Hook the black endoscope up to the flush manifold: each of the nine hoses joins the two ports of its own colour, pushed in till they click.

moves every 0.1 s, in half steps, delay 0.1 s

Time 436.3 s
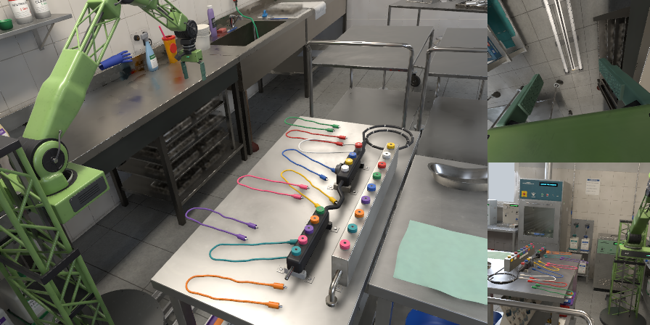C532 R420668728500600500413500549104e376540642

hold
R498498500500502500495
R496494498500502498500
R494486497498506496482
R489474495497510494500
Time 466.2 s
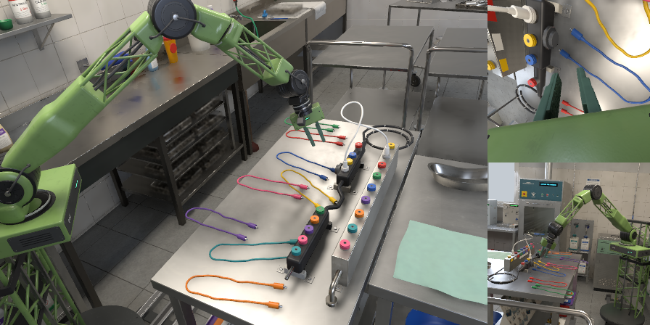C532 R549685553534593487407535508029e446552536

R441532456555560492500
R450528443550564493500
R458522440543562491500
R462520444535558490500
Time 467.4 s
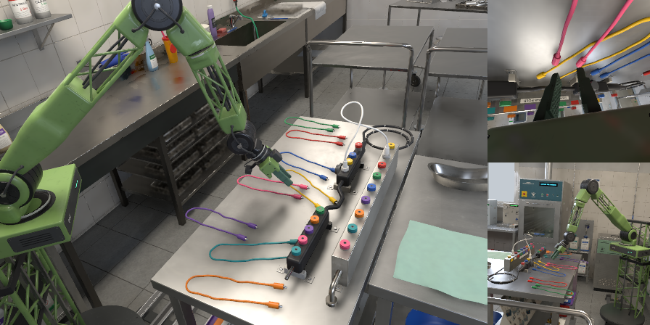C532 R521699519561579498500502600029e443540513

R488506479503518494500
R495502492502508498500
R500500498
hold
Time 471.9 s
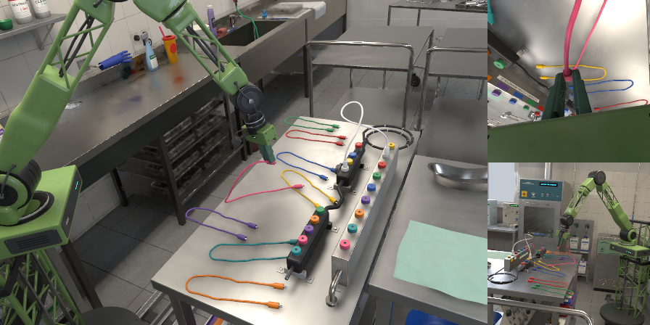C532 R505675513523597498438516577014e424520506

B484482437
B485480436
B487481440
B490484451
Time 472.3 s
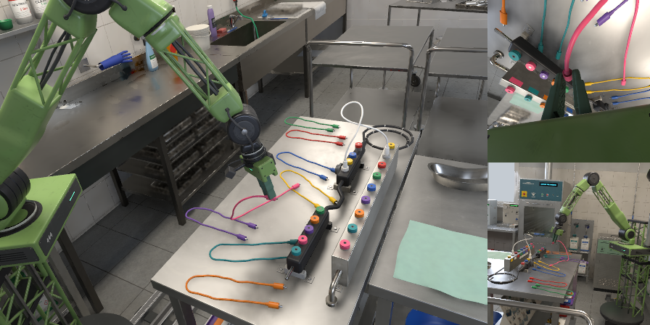C532 R503675470522597495452515586014e421519474

B493489466
B497495484
hold
hold
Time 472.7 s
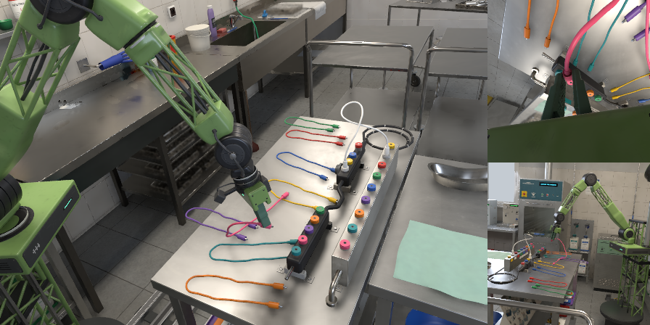C532 R498674441522597493461515591014e417519454

hold
hold
R500500500
hold
hold
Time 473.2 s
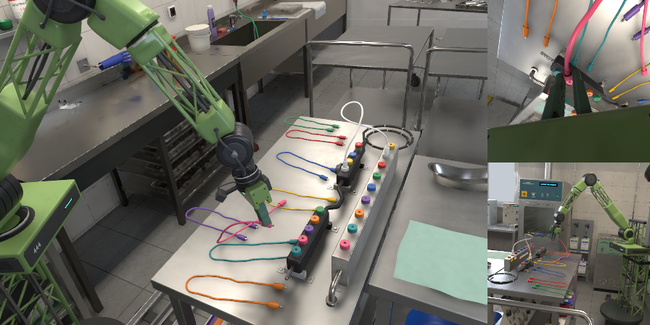C532 R498675442522597492461516591014e417519455

hold
R507500509498494502500
R516502522495486507500
R533506545487474513500
R547508561480462520500
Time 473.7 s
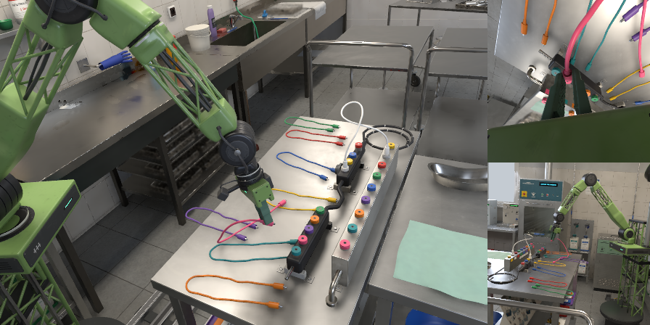C532 R500675444520598492456516589014e418520457

R560508574472454525500
R564508574467450528500
R555508549463452532500
R542508514457458535500
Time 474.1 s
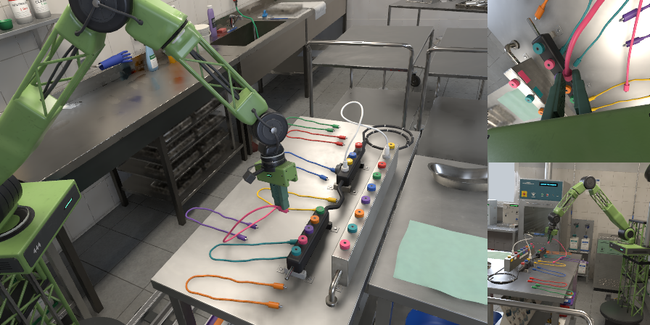C532 R512676459507597478427520566014e428530471

R525508471454466537500
R510506443450472541500
R504508427452478541500
R507512431455482535500
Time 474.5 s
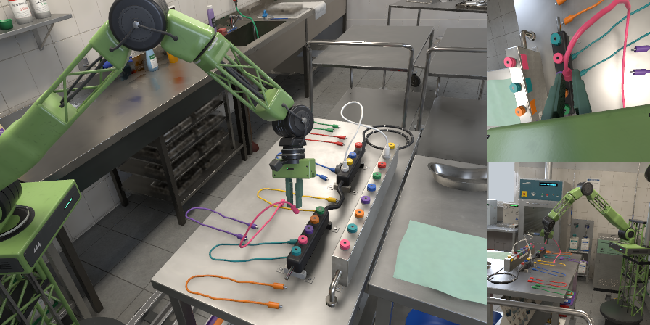C532 R518678455490584447408513537014e440545481

R508516445466488526500
R508518463478494516500
R508516477489498509500
R505514489
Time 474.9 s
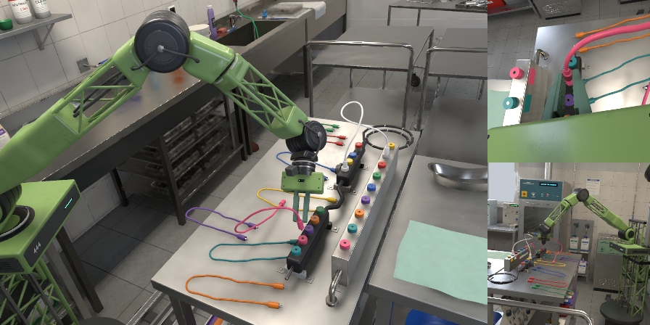C532 R520681443481566427404501526014e449559482

hold
hold
R500502500
hold
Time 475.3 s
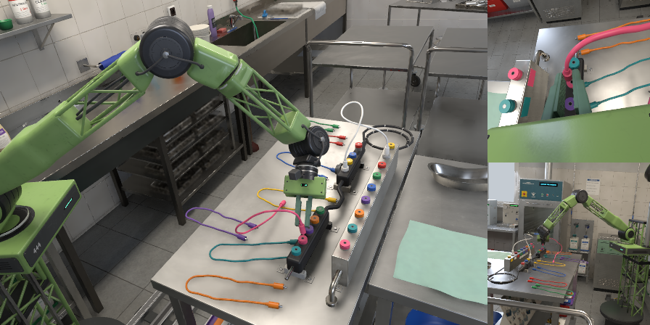C532 R520682442480564426403500526014e450561482

hold
hold
R500496500494496501500
R502492498488494501500
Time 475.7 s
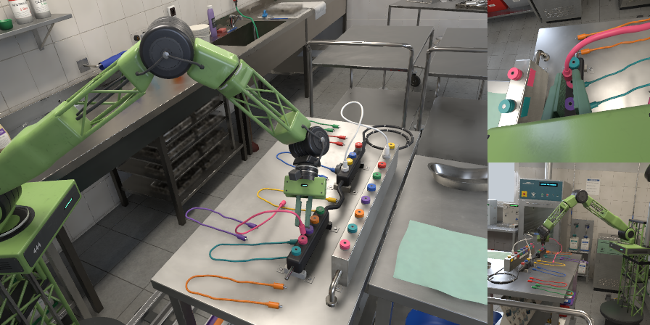C532 R520682442480564426403500526014e451561482

R502492498476488504500
R502492496466482506500
R502496498462480506500
R502498498464480506500
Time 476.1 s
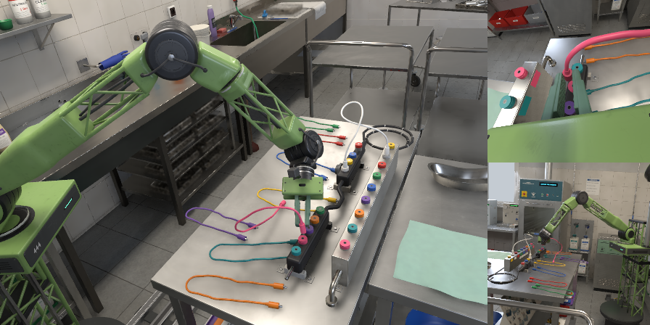C532 R521681441486551415402501517014e452564486

R502502498474484503500
R500504500484490502500
R500500498492496501500
hold
